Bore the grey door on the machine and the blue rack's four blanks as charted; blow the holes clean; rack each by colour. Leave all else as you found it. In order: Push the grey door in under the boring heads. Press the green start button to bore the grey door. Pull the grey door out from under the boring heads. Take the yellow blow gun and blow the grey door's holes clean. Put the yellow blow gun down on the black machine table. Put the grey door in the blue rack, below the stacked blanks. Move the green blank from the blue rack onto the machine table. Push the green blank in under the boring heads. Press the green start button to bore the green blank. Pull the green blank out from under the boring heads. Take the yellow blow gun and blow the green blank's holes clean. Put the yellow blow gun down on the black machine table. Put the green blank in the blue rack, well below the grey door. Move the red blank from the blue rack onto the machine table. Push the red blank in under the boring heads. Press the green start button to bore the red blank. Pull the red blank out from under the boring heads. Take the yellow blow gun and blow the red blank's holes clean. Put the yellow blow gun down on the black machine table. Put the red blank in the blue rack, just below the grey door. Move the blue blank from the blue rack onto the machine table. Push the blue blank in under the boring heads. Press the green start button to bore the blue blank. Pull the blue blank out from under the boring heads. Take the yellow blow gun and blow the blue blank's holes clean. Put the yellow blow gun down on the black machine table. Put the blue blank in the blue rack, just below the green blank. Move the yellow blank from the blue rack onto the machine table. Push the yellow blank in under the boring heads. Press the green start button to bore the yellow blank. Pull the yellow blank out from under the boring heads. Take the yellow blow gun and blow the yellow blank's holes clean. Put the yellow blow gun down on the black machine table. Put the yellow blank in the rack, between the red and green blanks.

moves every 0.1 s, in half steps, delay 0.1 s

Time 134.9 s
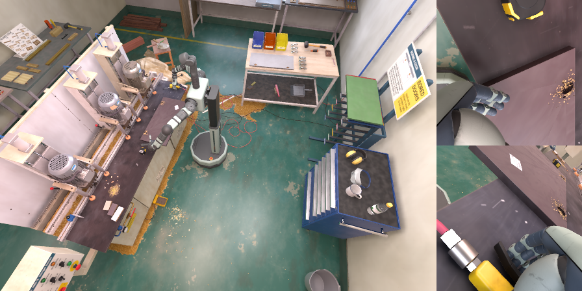C560 R361948716513599496472500404043t514509604i515567605m503562605r489561602e406861708 L325919513471504595499400504081t513511603i518411604m503410606r490410602e389839482

Rt498498500i502509500m501513500r500512499
Rt498495500i503512499m500514499r500510500
Rt499490500i502513499m500511500r500510500
Rt501491500i500507500m500505500r500507500
Rt502495500i499501500m500501500
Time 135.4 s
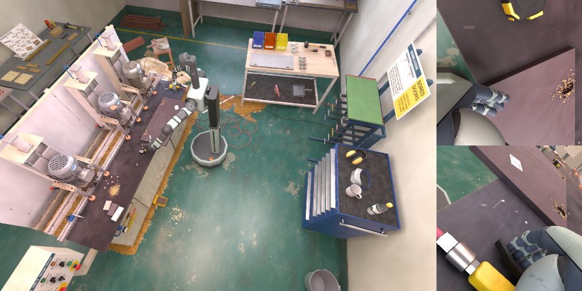C560 R361948716514599496472500404065t511503604i518582605m504580605r490577602e406861708 L325919513471504595499400504081t513511603i518411604m503410606r490410602e389839482

Ri499497500m500499500
R504488499503500504500i500496500r500501500
R504476499503500508500
R504458499504500511500
R504446499505500515500
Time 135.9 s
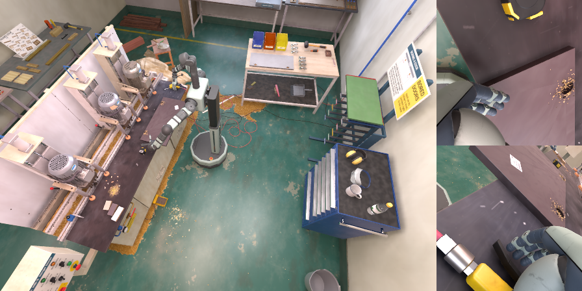C560 R361946716511599497472500404070t513498604i518581605m504581605r490581602e406856709 L325919513471504596499400504081t513511603i518411604m503410606r490410602e389839482

R504452499503500516500
R504466499502500510500
R504482499
R502494500500500502500
hold
